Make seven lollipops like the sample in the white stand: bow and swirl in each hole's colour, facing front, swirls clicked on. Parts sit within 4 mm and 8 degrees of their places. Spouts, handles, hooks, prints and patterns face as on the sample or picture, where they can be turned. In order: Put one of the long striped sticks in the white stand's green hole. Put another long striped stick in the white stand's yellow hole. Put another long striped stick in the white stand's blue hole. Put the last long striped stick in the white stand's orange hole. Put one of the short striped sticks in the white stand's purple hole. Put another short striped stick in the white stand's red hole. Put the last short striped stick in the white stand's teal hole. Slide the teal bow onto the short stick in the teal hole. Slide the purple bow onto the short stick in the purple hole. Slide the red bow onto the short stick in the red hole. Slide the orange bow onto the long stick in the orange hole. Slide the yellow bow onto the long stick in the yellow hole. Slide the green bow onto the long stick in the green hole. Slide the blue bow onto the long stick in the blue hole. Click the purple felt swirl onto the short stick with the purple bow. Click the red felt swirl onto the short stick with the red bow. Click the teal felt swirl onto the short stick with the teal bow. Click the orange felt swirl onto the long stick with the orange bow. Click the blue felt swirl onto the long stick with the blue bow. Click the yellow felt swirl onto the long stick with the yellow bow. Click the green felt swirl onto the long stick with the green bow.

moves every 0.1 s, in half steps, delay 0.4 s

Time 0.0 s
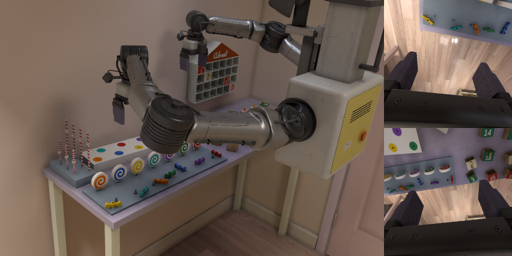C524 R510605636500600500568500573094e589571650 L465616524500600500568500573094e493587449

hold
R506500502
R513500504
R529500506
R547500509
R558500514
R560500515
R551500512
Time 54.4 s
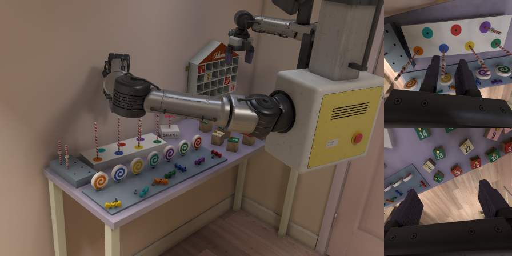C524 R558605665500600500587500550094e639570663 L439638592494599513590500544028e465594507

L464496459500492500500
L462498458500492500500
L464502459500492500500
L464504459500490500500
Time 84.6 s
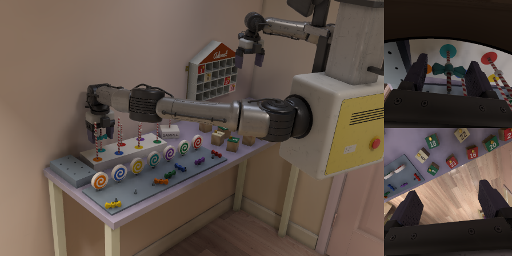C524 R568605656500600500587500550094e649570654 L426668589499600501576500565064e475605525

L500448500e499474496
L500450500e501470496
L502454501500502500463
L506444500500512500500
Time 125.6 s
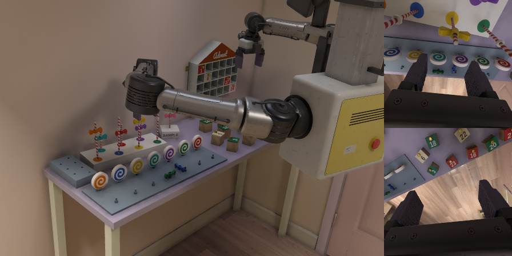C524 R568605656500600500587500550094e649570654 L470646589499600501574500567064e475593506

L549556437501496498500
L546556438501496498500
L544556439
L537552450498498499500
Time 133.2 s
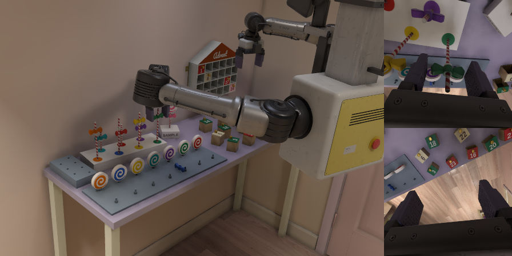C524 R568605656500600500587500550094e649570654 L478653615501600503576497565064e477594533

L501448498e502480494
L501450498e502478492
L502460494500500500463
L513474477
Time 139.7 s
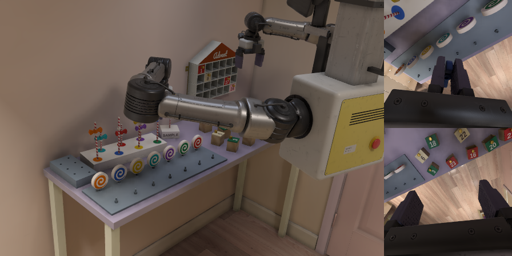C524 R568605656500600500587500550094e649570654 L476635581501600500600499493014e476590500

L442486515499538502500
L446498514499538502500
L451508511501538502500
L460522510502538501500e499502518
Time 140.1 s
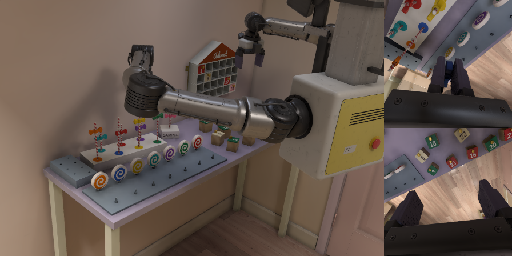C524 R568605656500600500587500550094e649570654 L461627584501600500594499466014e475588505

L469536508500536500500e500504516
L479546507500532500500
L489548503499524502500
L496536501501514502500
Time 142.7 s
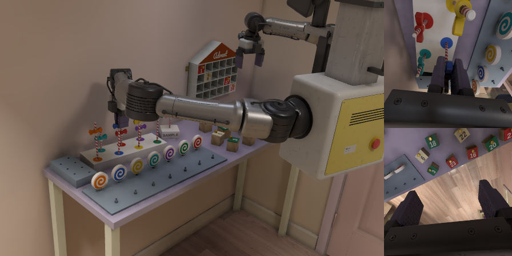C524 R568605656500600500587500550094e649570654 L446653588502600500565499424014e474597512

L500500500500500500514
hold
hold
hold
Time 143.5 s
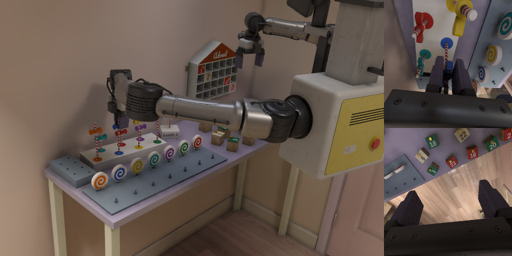C524 R568605656500600500587500550094e649570654 L446653588502600500565499424027e474597512

L500472500e502482501
L500456500
L500448500
L500450500
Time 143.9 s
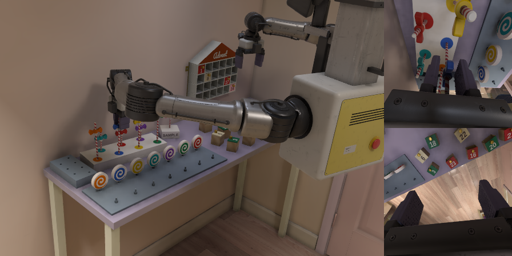C524 R568605656500600500587500550094e649570654 L446652588502600500565499424028e474596512

L504460499500498500503
L527474499
L552488500500496500500
L573514497498496499500
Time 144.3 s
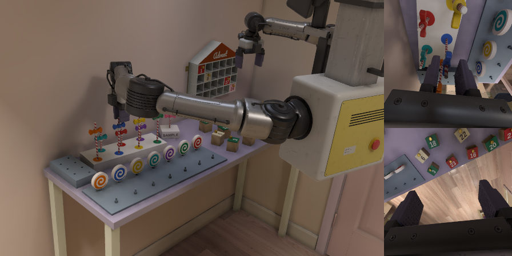C524 R568605656500600500587500550094e649571654 L446643588502600500565499424028e475593511

L586538497498496501500
L588552497499494502500e498510485
L585554499e498510491
L583556500501496498500e499510498
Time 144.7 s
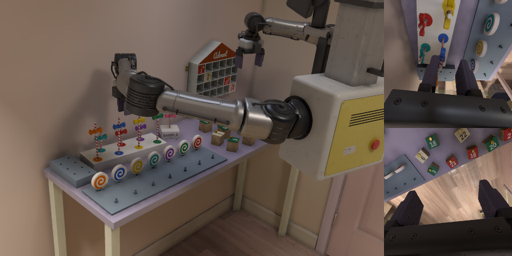C524 R568605656500600500587500550094e649571654 L454638588501600501567500426031e475592508

L582560498501496498500e498516506
L577558499500496500500e499514512
L571558499500496500500e499514518
L552550498500496500500e500510516
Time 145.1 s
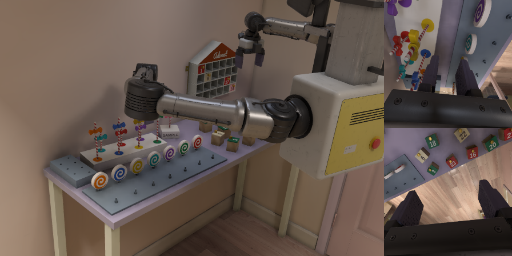C524 R568605656500600500587500550094e649570654 L473649588500600500569500428031e474595507

L534538499e499508510
L516524500
L504512501
hold
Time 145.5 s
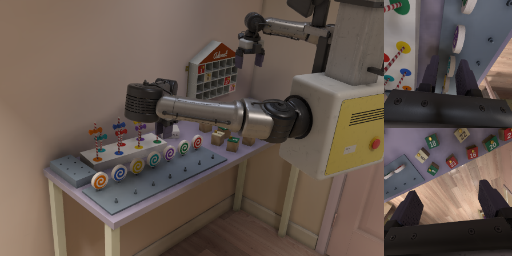C524 R568605656500600500587500550094e649570654 L489662588500600500572500430031e474598510

hold
hold
L500508500
L500520500
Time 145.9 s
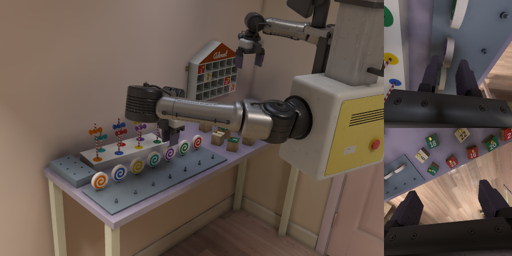C524 R568605656500600500587500550094e649570654 L492667588500600500572500431031e474599511

L501536498
L500546500
L500552500
L502552501
L500540500
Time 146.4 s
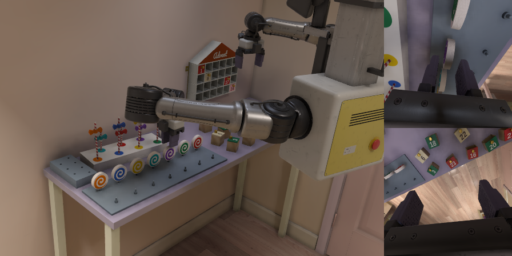C524 R568605656500600500587500550094e649570654 L492670588500600500572500431031e474600512

L500524500
L500510500
L500504500
hold
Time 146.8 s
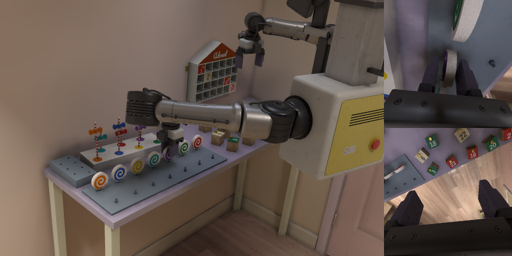C524 R568605656500600500587500550094e649570654 L492681588500600500572500431031e474605514

L500500500500500500478
hold
hold
hold
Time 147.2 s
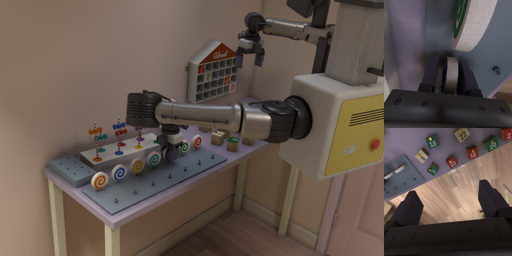C524 R568605656500600500587500550094e649570654 L492683588500600500572500431031e474605514

hold
hold
hold
hold
L500498500500500500497
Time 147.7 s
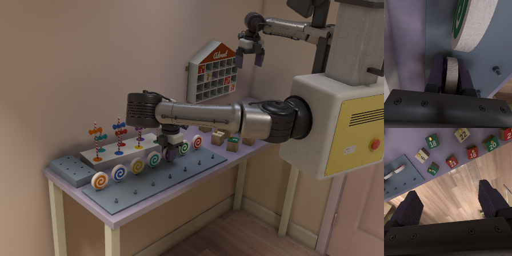C524 R568605656500600500587500550094e649570654 L492683588500600500572500431012e474605514

L500492500500500500505
L500484500
L500472500
L500460500
L498446501e499474487
L497432503500502500500e501470490
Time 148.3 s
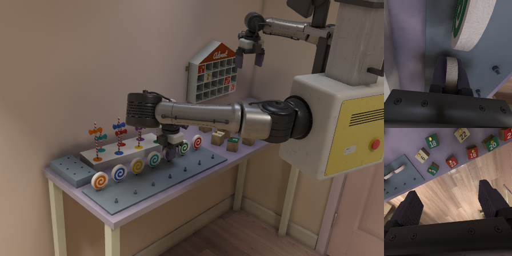C524 R568605656500600500587500550094e649570654 L492682588500600500572500431012e474605514

L491418510500504500500e502470494
L487410515e502468499
L479406523500502500500
L473410532499504502500
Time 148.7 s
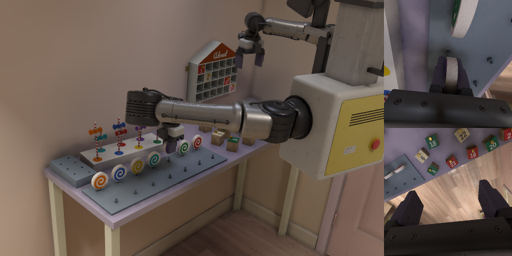C524 R568605656500600500587500550094e649570654 L492672588500600500572500431012e474600512

L464420542
L455428552500504500500
L447440558
L443452565499502502500e513474560
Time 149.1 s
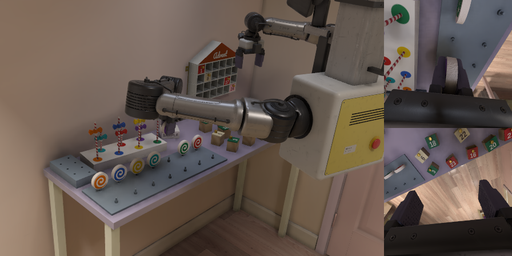C524 R568605656500600500587500550094e649570654 L488652592500600500570500429012e475593513

L439468570499504502500e516480569
L437484572e518494571
L443520563501504502500e516508571
L455550552501504502500
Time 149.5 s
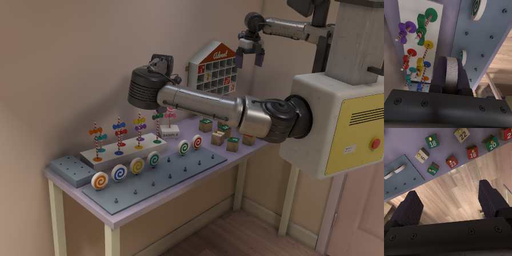C524 R568605656500600500587500550094e649570654 L477637603500600500569500427012e476588523

L473564532
L488562513501502502500
L495546503
L498526499
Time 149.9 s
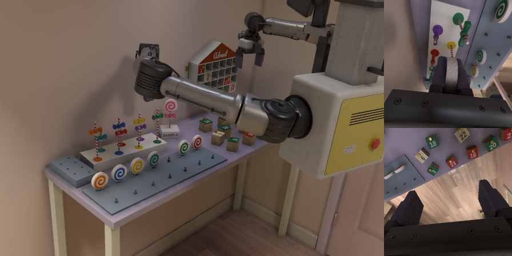C524 R568605656500600500587500550094e649570654 L465637617500600500566500425012e479589538

L500512500
hold
hold
hold
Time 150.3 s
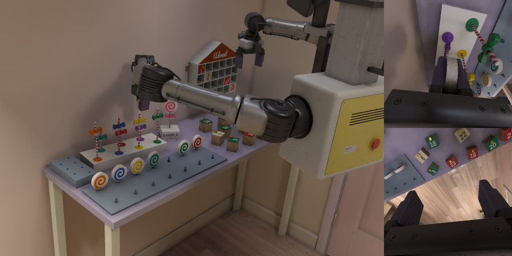C524 R568605656500600500587500550094e649570654 L462648620499600500565501424012e480594540

L495516495
L490530491
L492532492
L497524497
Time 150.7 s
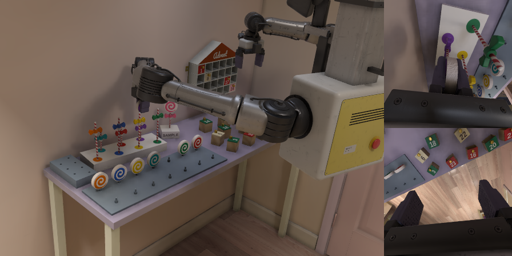C524 R568605656500600500587500550094e649570654 L462649620499600500565501424012e479594540

L500520500
L500518500
L500520500499500498500
L500522500499500496500
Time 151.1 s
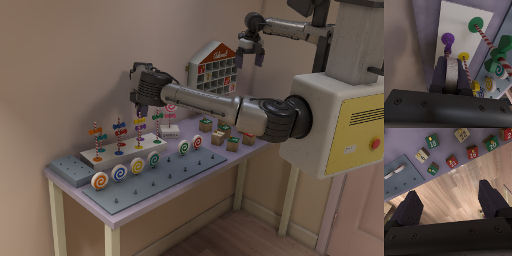C524 R568605656500600500587500550094e649570654 L461655619499600500565501424012e479597540

L499526502e502506507
L499530502500500500500
L500526500
L503524497
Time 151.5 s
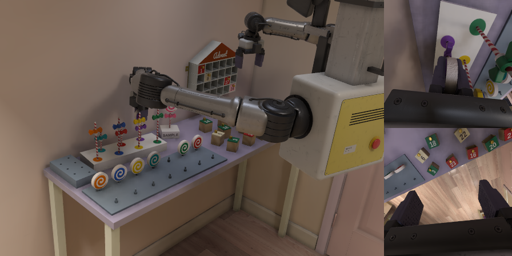C524 R568605656500600500587500550094e649570654 L461659619500600500565500424012e479599540

L504508495
L503492497
L502490499
hold
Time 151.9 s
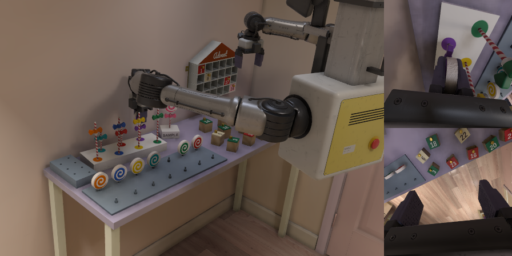C524 R568605656500600500587500550094e649570654 L460660619501600499565499424012e479599542

L500496500
hold
hold
hold
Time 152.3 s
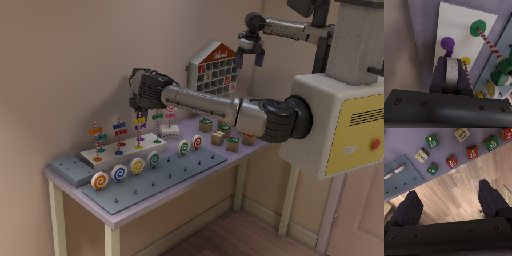C524 R568605656500600500587500550094e649570654 L461659619500600500565500424012e479599541

hold
hold
L500502500500500500509
L499504502500500500509
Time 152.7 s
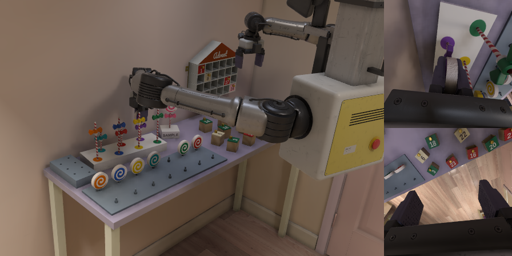C524 R568605656500600500587500550094e649570654 L461659619500600500565500424012e479598541

L499504502500500500509
L500502500500500500509
L500500500500500500509
L500500500500500500509
L500500500500500500509
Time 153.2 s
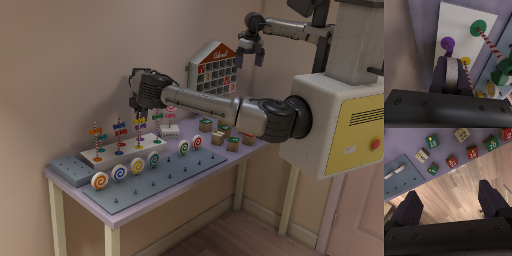C524 R568605656500600500587500550094e649570654 L461659619500600500565500424012e479599541

L500502500500500500510
L500502500500500500504
L500500500500500500515
L500496500
L500492500
L500480500
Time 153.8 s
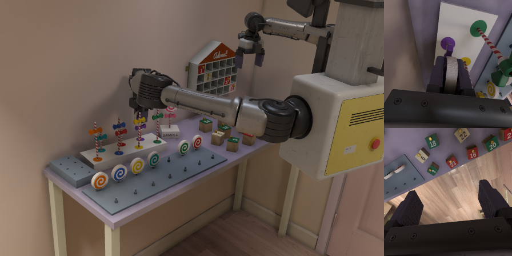C524 R568605656500600500587500550094e649570654 L461660619500600500565500424022e479599541

L500464500
L500448500
L500440500
L500442500e503470497
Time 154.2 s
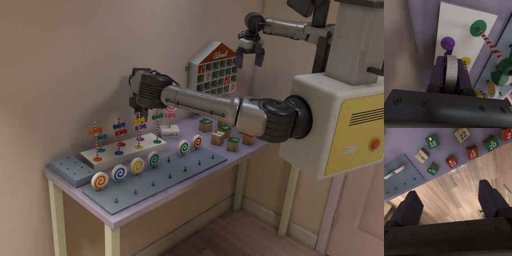C524 R568605656500600500587500550094e649570654 L461658619500600500565500424024e479598541

L502448499500500500497e503470497
L521448498500498500496
L547450496
L576474496500496500500
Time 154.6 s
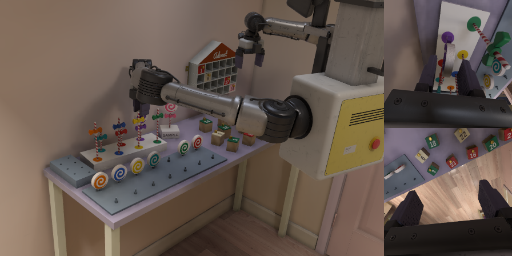C524 R568605656500600500587500550094e649570654 L461647619500600500565500424036e479593540

L595502493500496500497
L604522491500496500500e498496493
L604534493501496498500e501498504
L601540495499496498500
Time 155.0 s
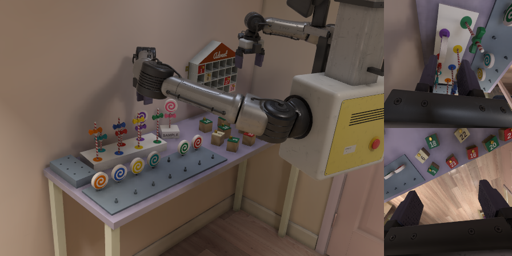C524 R568605656500600500587500550094e649570654 L468636619500600500566500425032e479588537

L602546493499496498500
L599550494500496500500
L593556493500496500500
L583564494e510516532
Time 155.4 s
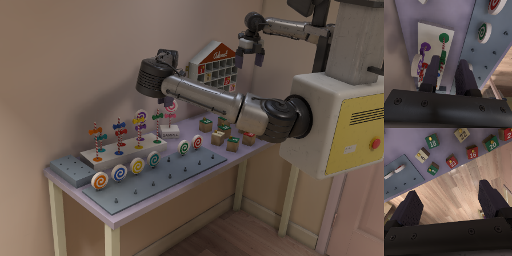C524 R568605656500600500587500550094e649570654 L490641618500600501569501427029e479588537

L569570496501496498500
L544564498
L523552498
L509530498
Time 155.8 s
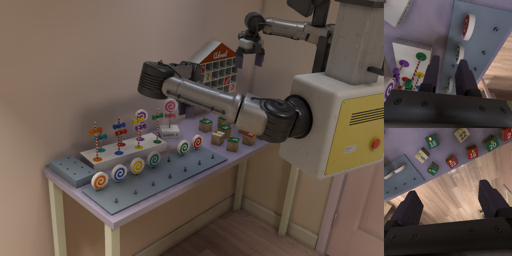C524 R568605656500600500587500550094e649570654 L511653617499600500571500429029e481591543

L502514501
hold
hold
hold
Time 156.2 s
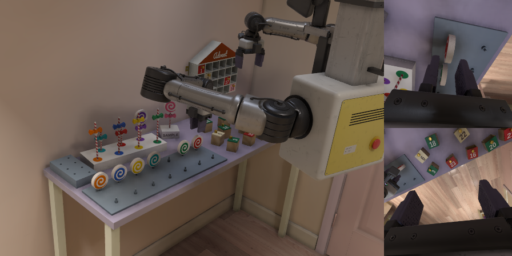C524 R568605656500600500587500550094e649570654 L519666616500600500572500431029e482597547

L500508500
L500520500
L501536498
L501548498
L500554500e504520509
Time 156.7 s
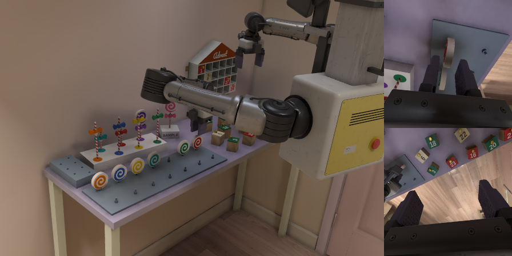C524 R568605656500600500587500550094e649570654 L519667616500600500572500431029e482597547

L498552499
L500538500
L500524500
L500512500
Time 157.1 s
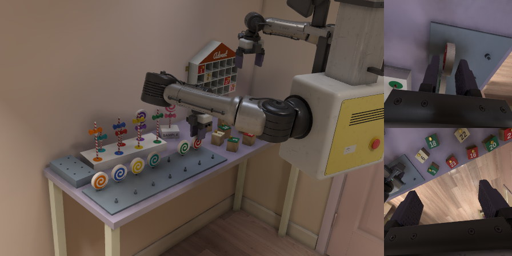C524 R568605656500600500587500550094e649571654 L519675616500600500572500431029e482602549

hold
hold
L500500500500500500480
hold
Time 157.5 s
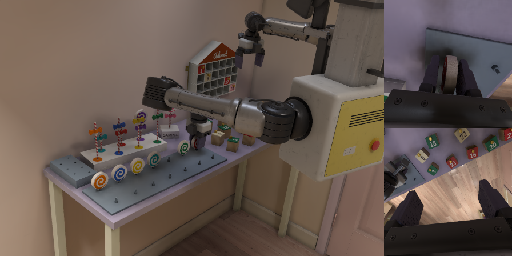C524 R568605656500600500587500550094e649571654 L519683616500600500572500431029e483605550

hold
hold
hold
hold
L500498500500500500497
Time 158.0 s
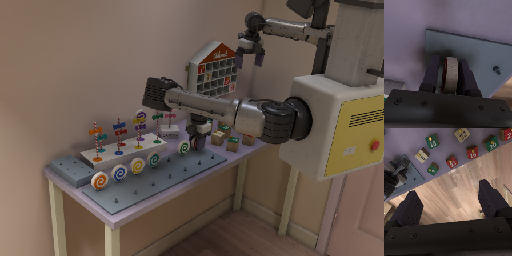C524 R568605656500600500587500550094e649571654 L519683616500600500572500431020e483605550

L500492500500500500497
L499484502500500500497
L499472502500500500497
L500460500500500500497
L496444499500500500497
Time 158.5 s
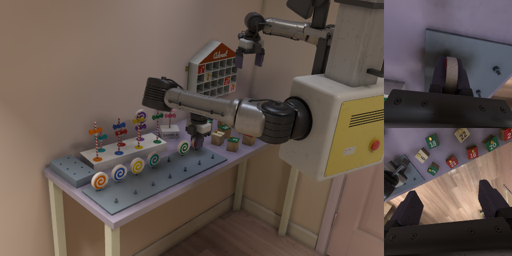C524 R568605656500600500587500550094e649571654 L519683616500600500572500431012e483605550

L492430498500502500497
L480416499500502500497e494454478
L468410495498502499497e492452471
L452412495500502500497e491456464
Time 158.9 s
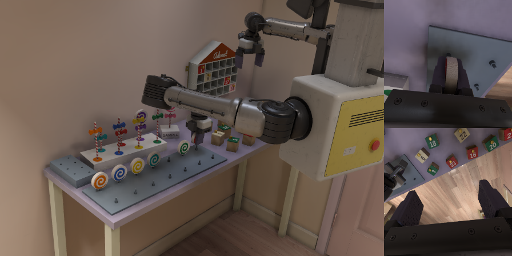C524 R568605656500600500587500550094e649571654 L519675616500600500572500431012e482601548

L438420491500502500497e489468458
L426430490500502500497e489478458
L418440490500504500497e490482460
L411450490500504500497
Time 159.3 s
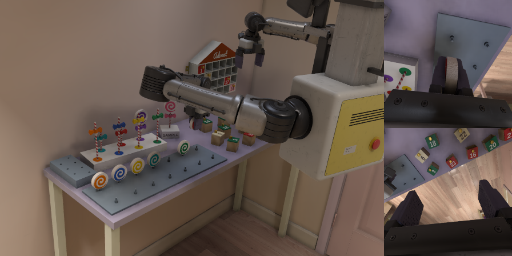C524 R568605656500600500587500550094e649570654 L514657615500600500571500430012e480591542

L406458488500502500497
L404468488500502500497
L402472487499502502497
L400478487499502502497e497496487
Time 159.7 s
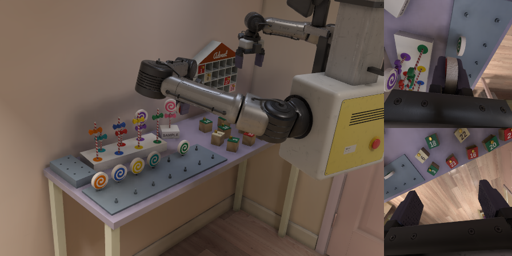C524 R568605656500600500587500550094e649570654 L497642613501600501569500428012e478587532

L398484486500502500497e498496491
L398492486500502500497
L399506489499502502497
L408528489499502502497
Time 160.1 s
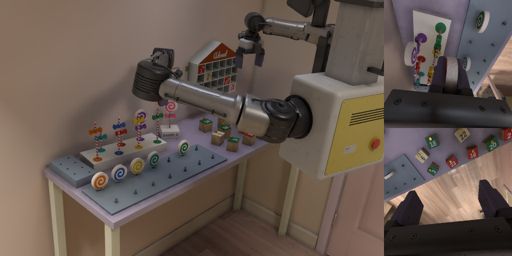C524 R568605656500600500587500550094e649570654 L476635610500600501568500427012e477587527

L422548491500504500505
L450560494
L475560499
L494544500e499514502
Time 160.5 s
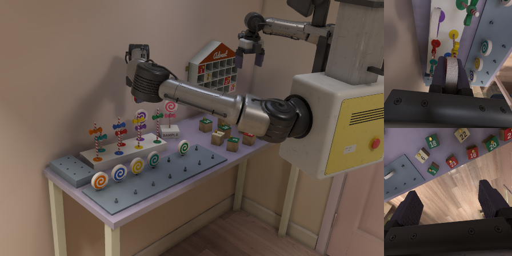C524 R568605656500600500587500550094e649570654 L454635606501600500567500426012e477590528

L500526500e501504498
L499510502
hold
hold
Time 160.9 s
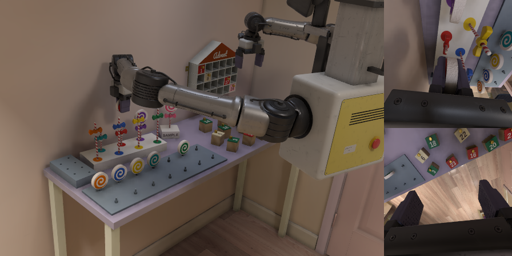C524 R568605656500600500587500550094e649570654 L444646605501600500566499425012e476595530

hold
L501502498
hold
L500502500
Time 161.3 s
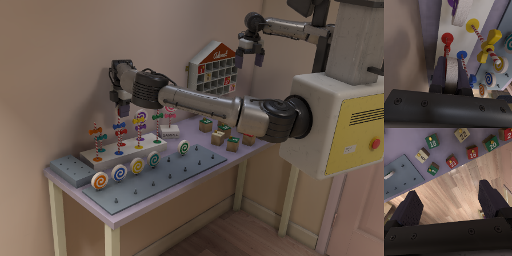C524 R568605656500600500587500550094e649570654 L444649605501600500566500425012e477595530

L495514496
L490528491
L492532492
L499526498
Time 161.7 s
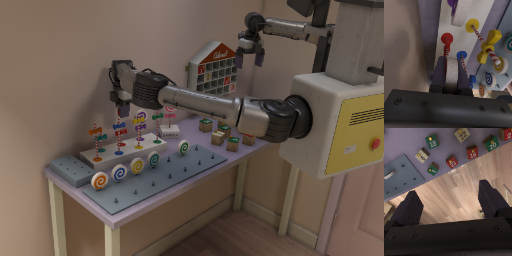C524 R568605656500600500587500550094e649570654 L444649605501600500566500425012e476595530

L502520501
L499518502
L499520502501502502500
L502522501
